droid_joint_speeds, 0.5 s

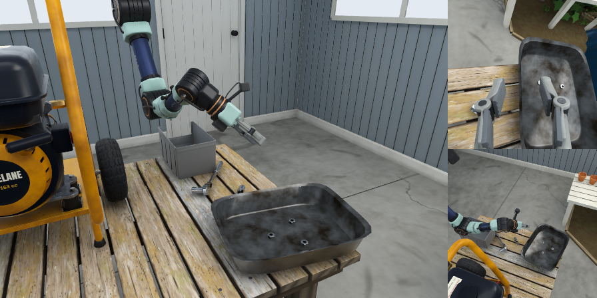R joints -7 24 96 38 -88 108, 539 205 211, 36 66 -66, 93 -16 34, 46. Torso joints 312. Base. Camera 1264 -236 563, -83 39 -41, 43 90 -1

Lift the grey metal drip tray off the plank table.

[-0.02, -0.01, -0.27, 0.00, 0.23, -0.15, 0.52, 0.000, 0.000, 0.000, 0.000]
